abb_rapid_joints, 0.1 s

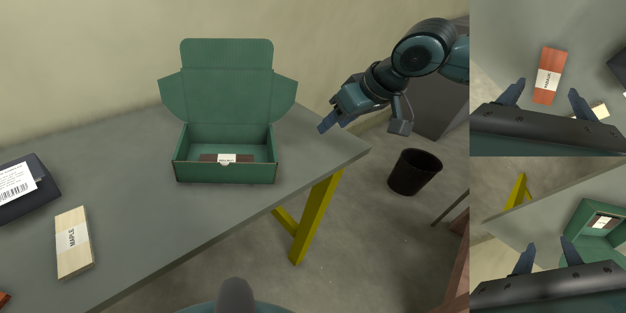R joints 102 56 -95 104 87 -68 26, 535 -219 153, 41 21 -89, -42 91 1, 50. L joints 95 114 -93 129 90 -93 -90, 233 465 69, -1 0 -100, 97 -24 -1, 85. Torso joints 361. Base. Head 0 42. Camera 113 0 436, 74 0 -67, 0 -100 0
T_ROB_R: MoveAbsJ [102.4,55.7,-94.7,104.4,87.4,-68.2,25.7], vmax, fine, tool0;
T_ROB_R: g_MoveTo 49.7;
T_ROB_L: MoveAbsJ [95.0,114.4,-93.1,128.6,89.5,-93.1,-89.7], vmax, fine, tool0;
T_ROB_L: g_MoveTo 85.0;
Set_torso [360.8];
Set_base [0.0,0.0,0.0];
Set_head [0.1,41.9];

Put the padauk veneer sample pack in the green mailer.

T_ROB_L: MoveAbsJ [93.9,114.3,-95.2,128.9,88.0,-90.5,-89.8], vmax, fine, tool0;
Set_base [0.1,0.0,0.0];
